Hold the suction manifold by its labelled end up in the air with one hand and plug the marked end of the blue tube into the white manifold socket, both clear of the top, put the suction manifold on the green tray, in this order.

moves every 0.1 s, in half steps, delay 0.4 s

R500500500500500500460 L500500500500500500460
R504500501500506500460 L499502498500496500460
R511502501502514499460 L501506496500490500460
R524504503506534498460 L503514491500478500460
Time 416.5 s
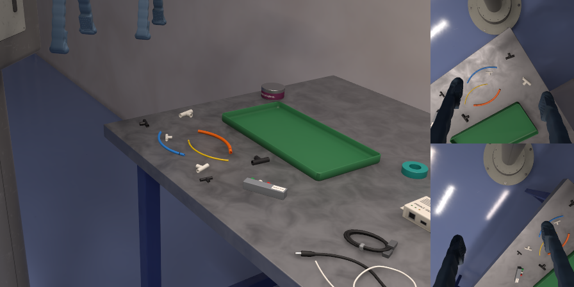C525 R436583523500600500518500598124e418537444 L466593586500600500518500598124e469549667

R539508504508556499460 L506524485500464500460
R559510508513582500460 L508536479500446500460
R579512510517604501460 L508548474500430500460
R592516512520618504460e522558503 L511556469500418500460
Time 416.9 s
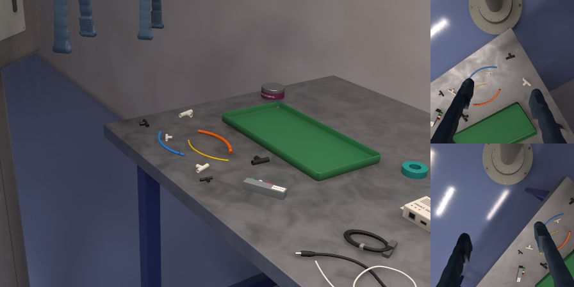C525 R437584523500600501524499597084e418537443 L466594586500600500513500599084e470550667

R601516511521628508460e525564506 L511560465500414500474
R605518512523630511481 L513562462500412500500
R607518513523632513500 L511564463500410500500
R607520513524632515500 L511564463499410498500e515570463
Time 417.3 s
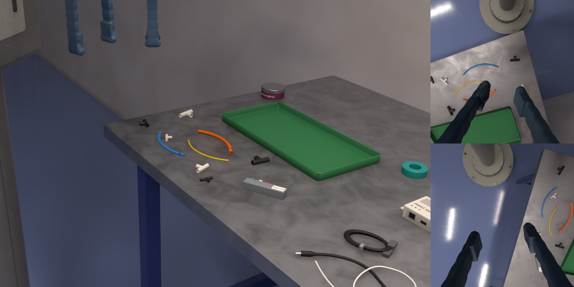C525 R446585524501600507562493578058e419541443 L467599583500600500485500599035e471553664

R609520512525632519500 L511566463499410498500
R609524512527630523500 L513570462499410498500
R609530512528630527500e529576530 L512578460499410498500
R607538513529628530500e528582535 L513584462499410498500
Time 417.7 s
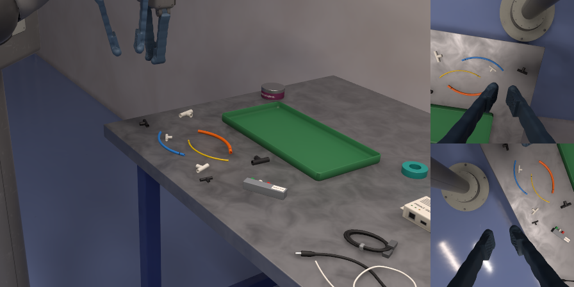C525 R463588526503598518598493518026e423551445 L469609577499600501441499581015e475562659

R605544512530628532500e527586537 L511590463497410499500e497570472
R601548511531626536500 L510590465498412501500e496564476
R592548510532622538500 L509586470499412498500e495550478
R577546510530614539500 L508578472500418500500e494548481
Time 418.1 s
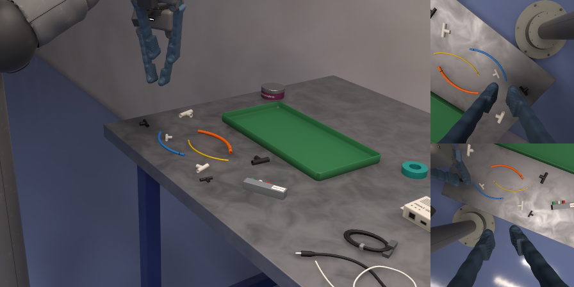C525 R482592529507595529581512442026e429564450 L471622570500600501407500537015e476576651

R564542508527600537500 L506570479499426498500e495536485
R546538506523582530500 L505558484499440498500e493530492
R531534504519564525500 L503546491499454498500e494526496
R516526503512542517500 L502534493500468500500e493522498
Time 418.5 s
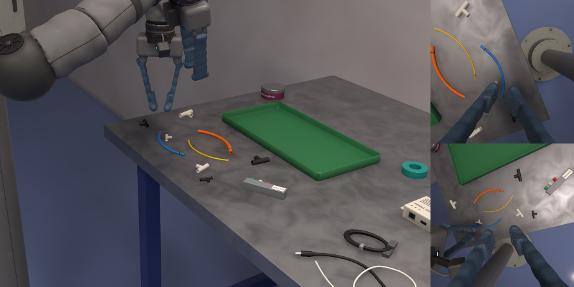C525 R497600530510592539524536410026e433577457 L473636565499600501400500490015e476585647

R507518502508526510500 L501522497
R503510501
L500506500
hold
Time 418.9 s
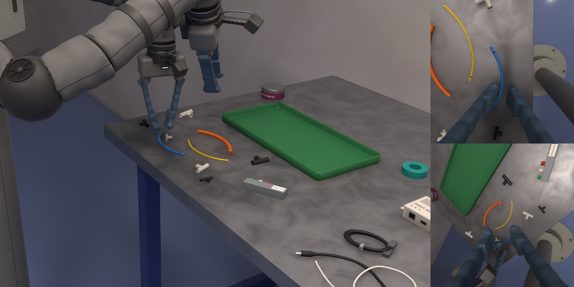C525 R503605531512589545481546413026e433585460 L474644563500600501408500462015e475590645

hold
hold
hold
L498506501500498500500
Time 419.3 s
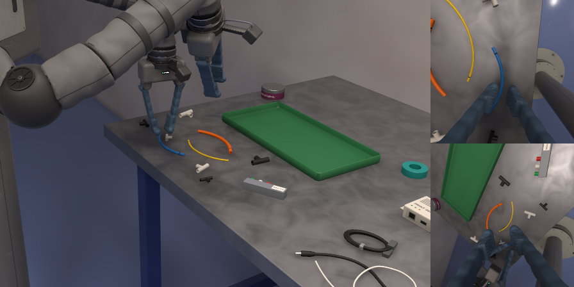C525 R503607531513588545476547415026e433587461 L474646563500600500409500459015e475591645

L499514503500496500500e498500507
L499526503500494500500e499500509
L499536503500494500500e496504508
L501540502
L500538500
L500530500
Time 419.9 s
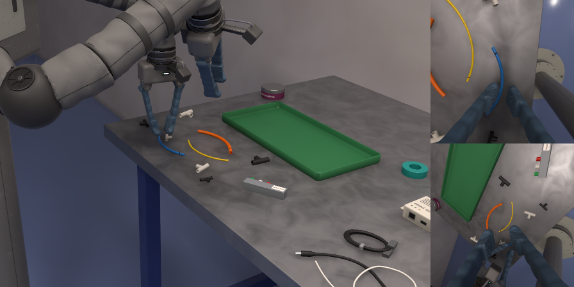C525 R503607531513588545476547415026e433587460 L474647563500600500409500458015e475591646

L500520500
hold
hold
hold
